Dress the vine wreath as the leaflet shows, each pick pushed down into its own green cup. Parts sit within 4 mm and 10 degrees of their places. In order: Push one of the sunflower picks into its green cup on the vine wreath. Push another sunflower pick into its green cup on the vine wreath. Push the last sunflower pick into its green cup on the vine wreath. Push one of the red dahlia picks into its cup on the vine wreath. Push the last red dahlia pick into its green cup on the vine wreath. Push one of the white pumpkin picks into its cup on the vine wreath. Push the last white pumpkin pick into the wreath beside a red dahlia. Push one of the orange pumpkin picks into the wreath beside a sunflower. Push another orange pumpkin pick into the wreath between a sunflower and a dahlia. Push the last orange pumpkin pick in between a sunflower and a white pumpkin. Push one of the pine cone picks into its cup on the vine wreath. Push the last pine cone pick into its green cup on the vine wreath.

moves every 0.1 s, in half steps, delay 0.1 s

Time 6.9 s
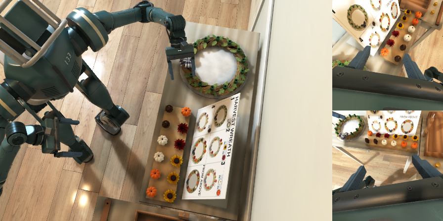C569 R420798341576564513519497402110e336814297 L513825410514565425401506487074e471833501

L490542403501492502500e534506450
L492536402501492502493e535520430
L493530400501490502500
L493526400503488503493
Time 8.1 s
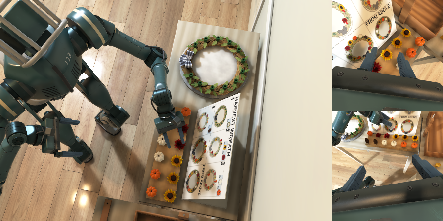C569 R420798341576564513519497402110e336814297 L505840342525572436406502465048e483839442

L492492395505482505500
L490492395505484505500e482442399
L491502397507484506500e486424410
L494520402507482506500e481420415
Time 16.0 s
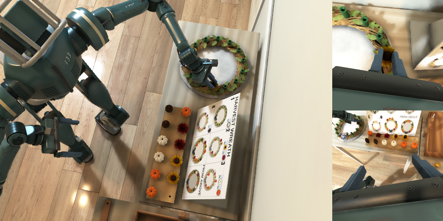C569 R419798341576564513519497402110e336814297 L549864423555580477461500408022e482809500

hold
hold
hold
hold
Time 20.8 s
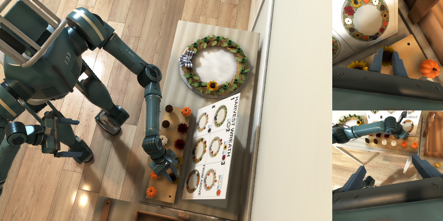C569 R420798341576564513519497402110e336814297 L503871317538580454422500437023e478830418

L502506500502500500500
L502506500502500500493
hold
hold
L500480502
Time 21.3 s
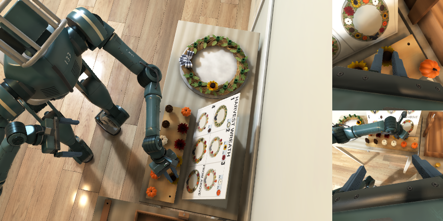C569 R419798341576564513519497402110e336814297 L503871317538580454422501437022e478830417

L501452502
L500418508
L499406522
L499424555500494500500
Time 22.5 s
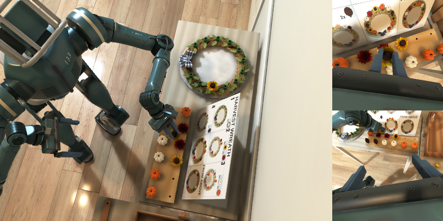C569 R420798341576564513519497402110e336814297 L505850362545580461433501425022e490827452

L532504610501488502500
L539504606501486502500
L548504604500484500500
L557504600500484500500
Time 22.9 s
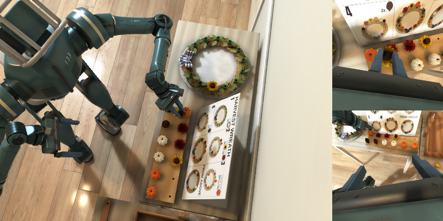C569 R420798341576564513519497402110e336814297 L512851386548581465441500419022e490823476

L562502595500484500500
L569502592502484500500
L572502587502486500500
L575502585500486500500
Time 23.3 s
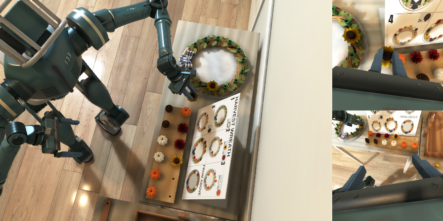C569 R420798341576564513519497402110e336814297 L527851406552581472451501413022e485813494

L575502585500486500500
L574502587500486498500
L574502587500486498500
L574502587500486500500
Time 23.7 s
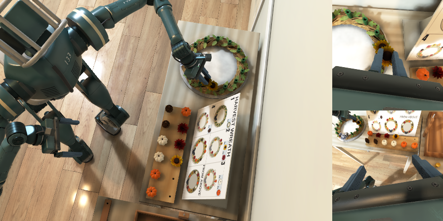C569 R420798341576564513519497402110e336814297 L543852425555580477460501408022e480803504

L574502587500486500500
L574502587500484500500
L574502587500484500500
L575502585500488498500
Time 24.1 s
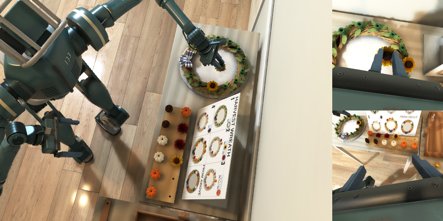C569 R420798341576564513519497402110e336814297 L559852444557581483471500404022e477798508

L570504580500492498500
L558506567500494500500
L544504551500496500500
L523502526
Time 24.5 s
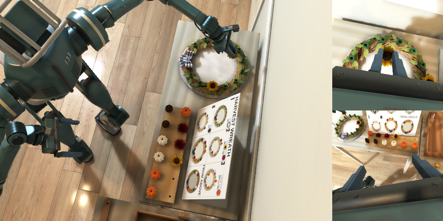C569 R420798341576564513519497402110e336814297 L573853460557581486476500403022e478799507

L506500508500498498500
hold
hold
L522502495
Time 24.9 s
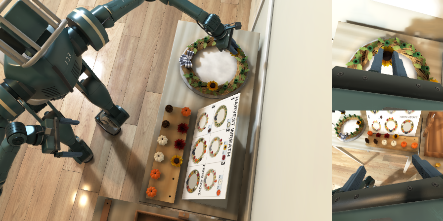C569 R420798341576564513519497402110e336814297 L575853462558580487477500403022e478800507

L545502490
L558508487e533546446
L557512486500500498500
L535518490
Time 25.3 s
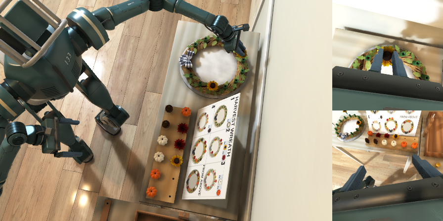C569 R420798341576564513519497402110e336814297 L585855460558581486477500403022e483807500

L513526497
L501526502
L500526500
L500528498
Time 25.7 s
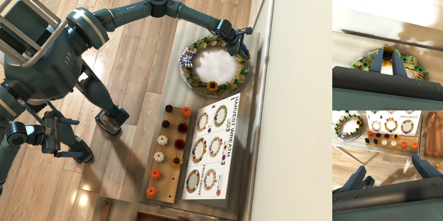C569 R420798341576564513519497402110e336814297 L588860459559580486477500403022e485811494

L500530500
L500518502
L500506500
hold
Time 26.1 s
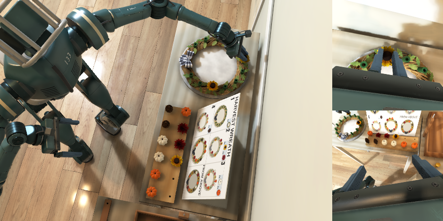C569 R419798341576564513519497402110e336814297 L588864459559580486477500403022e485813493

hold
L500504500500500502512
hold
hold
hold
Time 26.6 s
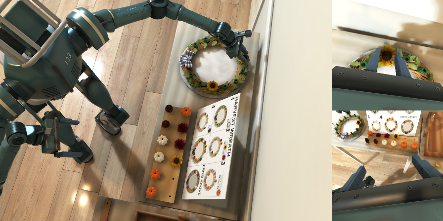C569 R420798341576564513519497402110e336814297 L588864459558580486477500403034e486813493

hold
hold
L493480503
L482456500500500500514
L463442483500504500500
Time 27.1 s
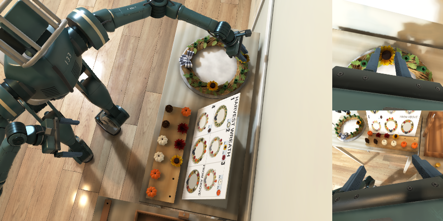C569 R420798341576564513519497402110e336814297 L587862459558580486477500403034e485812494

L442448460502508500500
L430470440502510500500
L423494425500512502500
L422506420500512502500
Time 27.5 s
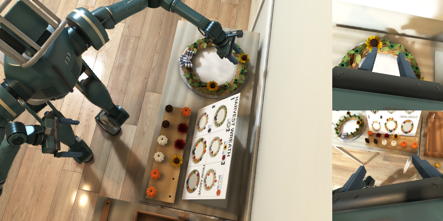C569 R420798341576564513519497402110e336814297 L574853449558580484471501404048e482805502

L423506418500512502500
L425506417500512502500
L428506413500512502500
L433506410500512502500
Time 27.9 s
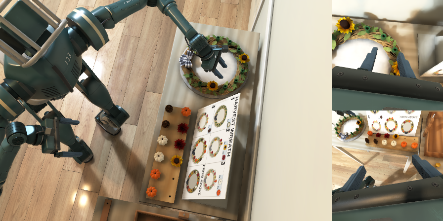C569 R420798341576564513519497402110e336814297 L557854432555581479463501407048e481804503

L437506409500512502500
L440506406500514502500
L442504404502516500500
L447504401502516500500e524536440
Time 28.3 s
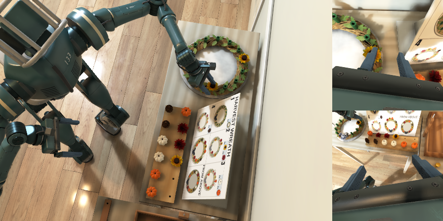C569 R420798341576564513519497402110e336814297 L543855412552581474454501411048e484812497

L451506400500514502500e522538433
L452506398500514502500e519540426
L454506399500514500500
L455504401500512500500
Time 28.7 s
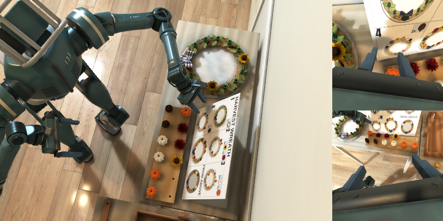C569 R420798341576564513519497402110e336814297 L532856390548582469445501417048e489820482

L454506399500512502500
L454506399500514502500
L453506401500514500500
L453504401500514500500
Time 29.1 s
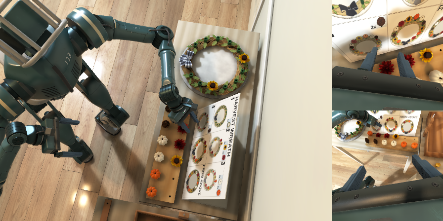C569 R420798341576564513519497402110e336814297 L522857368544582464437501423048e490827463

L452506398502516500500
L454510399500512500500
L456512406500508502500
L465512422
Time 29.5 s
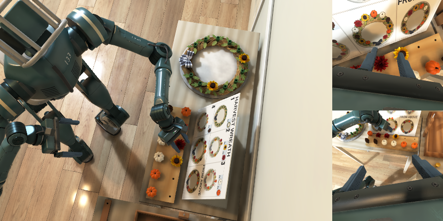C569 R420798341576564513519497402110e336814297 L511859346541583461430501429048e489829444

L474508443500502500500
L486504470498502500500
hold
L500502500
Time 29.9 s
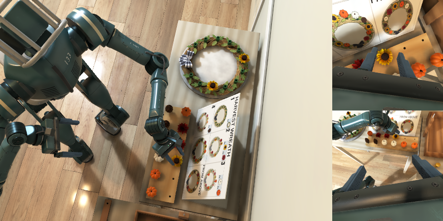C569 R420798341576564513519497402110e336814297 L507860336539583460428501430048e485829432

hold
L500504500500500500493
L500516502
L500532502
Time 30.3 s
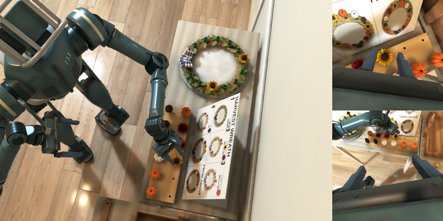C569 R420798341576564513519497402110e336814297 L507861336539583460428500430041e485830432

L500540500500500500493
L500540498
L500532500
L500522500
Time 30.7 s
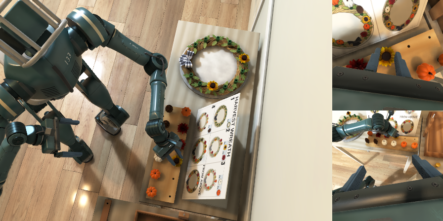C569 R420798341576564513519497402110e336814297 L507869336539583460428500430034e484833433

L500512500
hold
hold
L500504500502500500493
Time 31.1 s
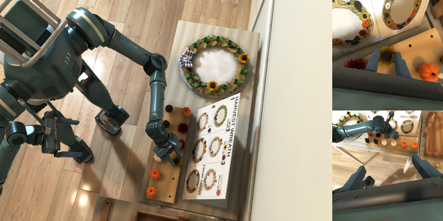C569 R420798341576564513519497402110e336814297 L507871336540582460428500430034e483834433

hold
hold
L500506502500500500493
hold
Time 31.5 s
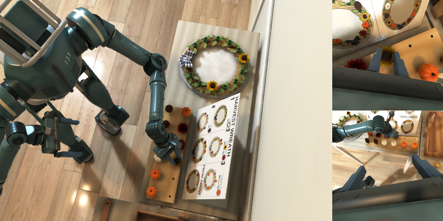C569 R420798341576564513519497402110e336814297 L507871336540583460428501430024e483834433

L500506502500500500493
hold
L500506500501500502493
L500506500501500502504
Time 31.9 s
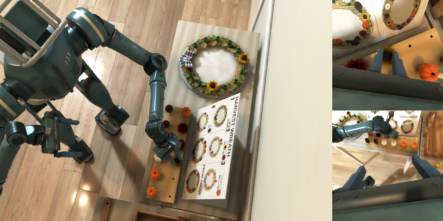C569 R419798341576564513519497402110e336814297 L507871336540582459428501430022e483834433

hold
hold
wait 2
L500482502
L500454502
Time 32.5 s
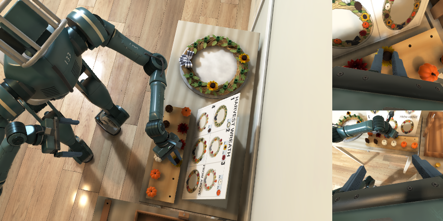C569 R420798341576564513519497402110e336814297 L507871336540582460428501430022e483834433

L503420507
L503406521500498500500
L508422553500492500500
L513452585502486500500
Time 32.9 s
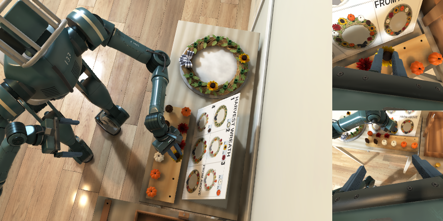C569 R420798341576564513519497402110e336814297 L507854339540582460429500430022e486828433

L517480603500482500500
L518496609500482500500
L517504613502482500500
L516506615502482500500
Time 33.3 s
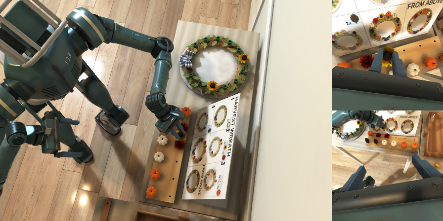C569 R420798341576564513519497402110e336814297 L511850361545582465438501421022e490827450

L518506615500482500500
L519504613500482500500
L517504613502482500500
L517504611502482500500
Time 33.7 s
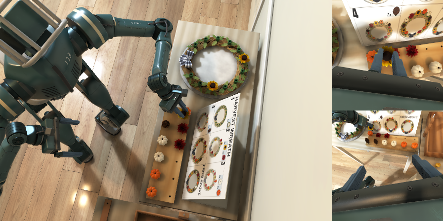C569 R420798341576564513519497402110e336814297 L515850386549582472449501414022e490825472

L517502611500480500500
L517502613500480500500
L515502610502482500500
L517502611502482500500
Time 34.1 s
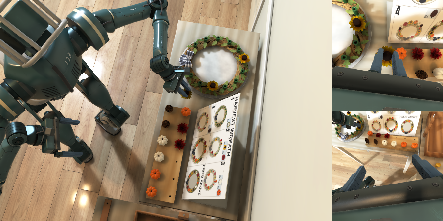C569 R420798341576564513519497402110e336814297 L519851410553582479462501407022e485815494

L517504611500482502500
L517502611500482502500
L515502612500482500500e439380549
L517502613500480500500
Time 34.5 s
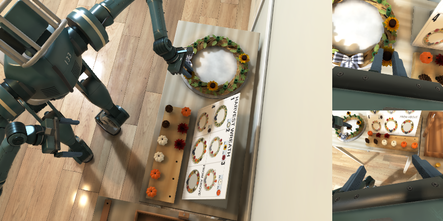C569 R420798341576564513519497402110e336814297 L523851434555582487475501403022e474791511

L516502615500480500500
L517502613500480500500
L517502613500478500500
L517502613500478500500
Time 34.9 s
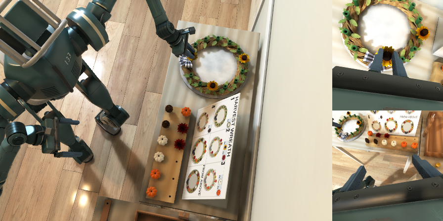C569 R420798341576564513519497402110e336814297 L527852459557582495490501401022e461771517

L517504611502484500500
L515506604502488500500
L513506587500492500500
L510504564500494498500
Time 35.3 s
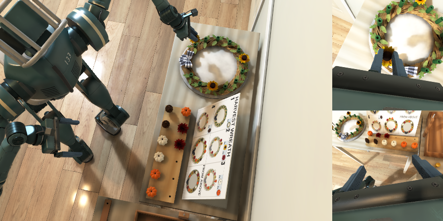C569 R420798341576564513519497402110e336814297 L530853482557582502501501400022e452762518

L504502536
L502500511
hold
hold
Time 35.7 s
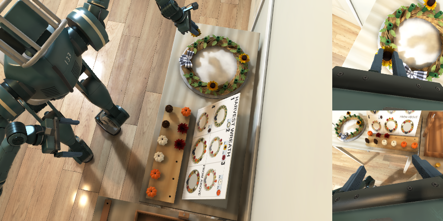C569 R420798341576564513519497402110e336814297 L531853489558582503503501400022e450760519

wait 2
L523502499500500502500
L545504500
L560508500501498502500
L561508502
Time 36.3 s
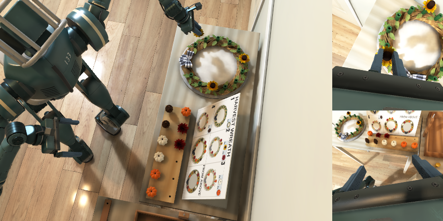C569 R420798341576564513519497402110e336814297 L536853489557582503503501400022e453761517

L539516501
L514526501
L502528500500500500500
L500526500
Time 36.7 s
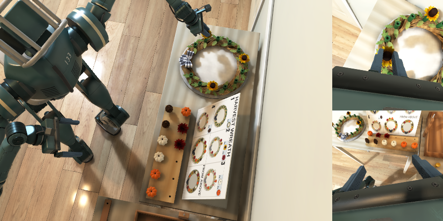C569 R420798341576564513519497402110e336814297 L544857489556583504504502400022e460767516

L500528500
L500530500
L500518500
hold
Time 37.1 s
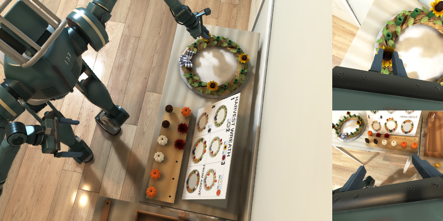C569 R420798341576564513519497402110e336814297 L545863489556583504504502400022e462771516

hold
L500504500500500502512
hold
hold
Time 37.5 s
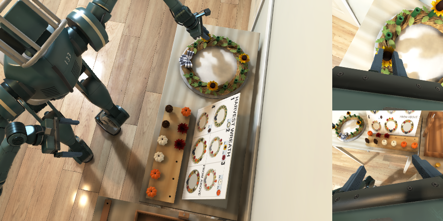C569 R419798341576564513519497402110e336814297 L545864489556583504504502400022e462771517

hold
hold
hold
L492478498
L485454492500500500533e480460497
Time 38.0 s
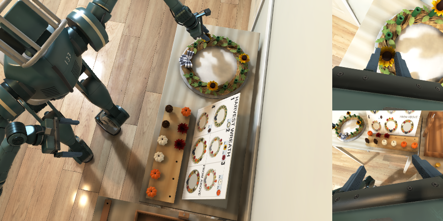C569 R420798341576564513519497402110e336814297 L545864489556583504504502400034e462771516

L478442470500506500500
L473450440500512500500
L475472414500516500500
L479494397500518500500
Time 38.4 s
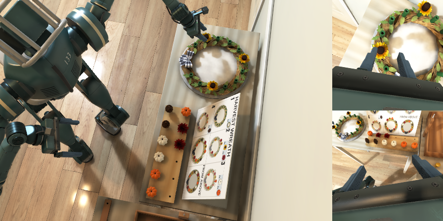C569 R420798341576564513519497402110e336814297 L540853482556583501500501400053e458764516

L479506388500520500500
L479506386500520500500
L479506386498520500500
L479506388498522500500
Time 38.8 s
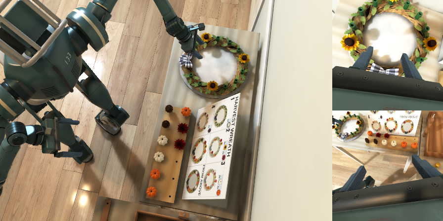C569 R420798341576564513519497402110e336814297 L535853459556583493486502401067e464772515

L479506388500522500500
L478506390500520500500
L479506388500522500500
L478504390498522500500
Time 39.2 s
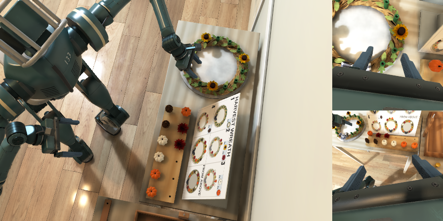C569 R420798341576564513519497402110e336813297 L530854434554583485471501404067e474790511

L477504388498522500500
L476506390500520498500
L475508387500520500500
L474506389498522500500
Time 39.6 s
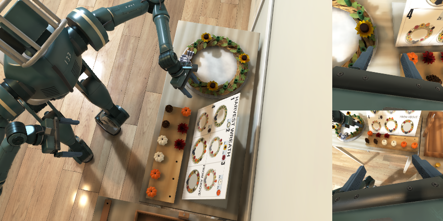C569 R420798341576564513519497402110e336813297 L525856410551583476456501410067e483815497

L472506391498522500500
L470506390498522500500
L473508389500524500500
L474508391500524500500
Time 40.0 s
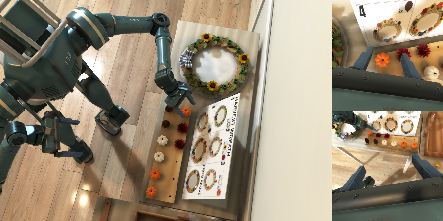C569 R420798341576564513519497402110e336813297 L519857386546583467441500419067e487828477

L474510393498520500500
L473512397498514500500
L479512415498508500500
L485510439498506500500
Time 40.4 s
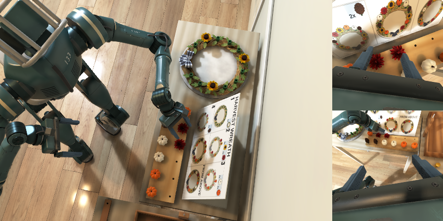C569 R420798341576564513519497402110e336813297 L513859363540583461430500429067e487833457

L491506467
hold
L500500500500500500500
hold
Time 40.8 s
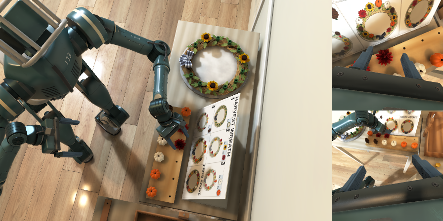C569 R420798341576564513519497402110e336814297 L510861354539583460428500430067e487834449

Le506492501
Le515476506
Le521464509
Le521458509
